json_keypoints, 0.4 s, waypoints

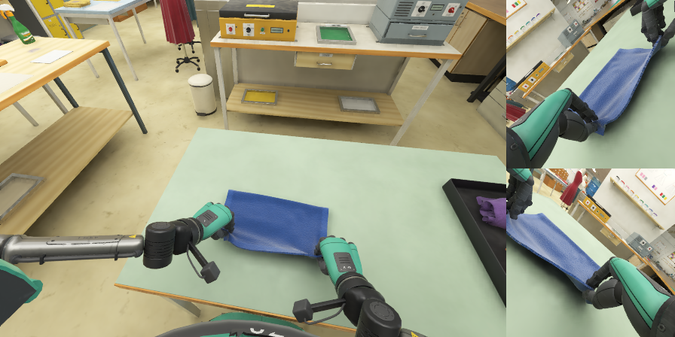R 308 -121 843, 30 4 -95, 94 13 31, 0, tips 16 38 125, 21 50 126, 7 51 127, -12 47 122, -28 49 109. L 340 123 841, 18 -10 -98, -86 47 -21, 1, tips 12 -37 125, 21 -52 126, 4 -53 127, -12 -47 122, -28 -49 109. Base. Head 9 46. Camera 100 12 1383, 65 10 -75, 15 -99 -1
{"right": {"points": [270.9, -126.7, 956.9, 298.1, -122.7, 839.6, 316.9, -120.0, 845.8], "thumb": [16.1, 37.6, 124.8], "index": [21.1, 50.1, 125.6], "middle": [6.7, 51.1, 127.0], "ring": [-12.4, 46.8, 121.8], "little": [-27.9, 48.9, 108.7]}, "left": {"points": [317.6, 134.3, 958.0, 330.9, 127.4, 838.5, 348.6, 117.7, 842.8], "thumb": [12.3, -36.7, 124.6], "index": [20.8, -51.7, 126.0], "middle": [3.7, -52.7, 126.7], "ring": [-12.5, -46.6, 121.9], "little": [-27.6, -49.0, 109.1]}, "base": [0.0, 0.0, 0.000], "head": [0.150, 0.801]}

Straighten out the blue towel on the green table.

{"right": {"points": [269.7, -126.6, 955.3, 297.3, -122.5, 838.2, 316.1, -119.9, 844.4], "thumb": [21.2, 78.5, 102.1], "index": [18.5, 26.5, 113.7], "middle": [4.7, 37.5, 119.2], "ring": [-12.3, 47.6, 121.8], "little": [-27.9, 49.3, 109.2]}, "left": {"points": [316.9, 134.6, 956.9, 330.5, 127.6, 837.5, 347.7, 118.3, 841.7], "thumb": [20.5, -77.8, 101.2], "index": [18.7, -26.7, 113.7], "middle": [5.2, -38.9, 118.8], "ring": [-12.4, -47.3, 121.8], "little": [-27.7, -49.2, 109.1]}, "base": [0.3, 0.1, 0.000], "head": [0.140, 0.809]}
